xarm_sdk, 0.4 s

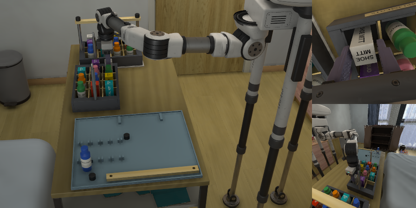R 776 -265 89, 0 0 -100, 0 100 0, 42. Base. Camera 747 1297 959, -10 -81 -58, -99 12 0
arm.set_servo_cartesian([776.3, -265.1, 89.3, -179.9, -0.1, -179.8])
arm.set_gripper_position(323)
base.move(0.0, 0.0, 0.0)

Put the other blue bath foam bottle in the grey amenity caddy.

arm.set_servo_cartesian([776.5, -264.6, 105.0, -179.8, 0.0, -179.8])
base.move(-0.2, 0.1, 0.0)
